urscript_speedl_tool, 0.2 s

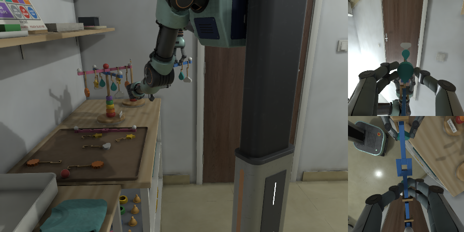R 20 224 1580, -1 100 -1, -79 0 62, 2, tips 0 -10 145, 12 8 147, -12 9 146. L -57 309 1481, 62 -2 79, -79 -1 62, 29, tips 0 24 145, 12 -22 146, -12 -22 147. Base. Camera 1390, -1 33 94, 100 2 0

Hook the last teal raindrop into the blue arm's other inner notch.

speedl(in_tool([0.000, -0.001, -0.004, 0.00, 0.00, 0.00]), a=5) # right
rq_move(255) # right
set_thumb([0.000, 0.000, 0.000]) # right
set_index([0.000, 0.000, 0.000]) # right
set_middle([0.000, 0.000, 0.000]) # right
speedl(in_tool([0.008, -0.002, -0.001, 0.00, 0.00, 0.00]), a=5) # left
rq_move(227) # left
set_thumb([0.000, 0.000, 0.000]) # left
set_index([0.000, 0.000, 0.000]) # left
set_middle([0.000, 0.000, 0.000]) # left
set_base([0.000, 0.000, 0.00])
